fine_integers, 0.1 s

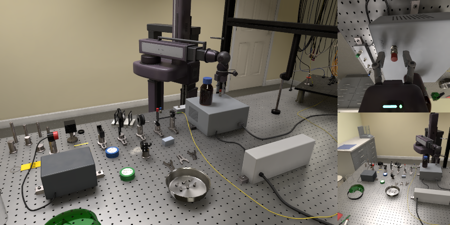R 47 559 166, 0 0 -100, 41 91 0, 40. Camera 1282 1195 630, -70 -58 -41, -64 76 1
4743,55946,16605,6590,30691,26,3983

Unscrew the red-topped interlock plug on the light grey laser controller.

4719,55952,16188,6590,30686,29,3982
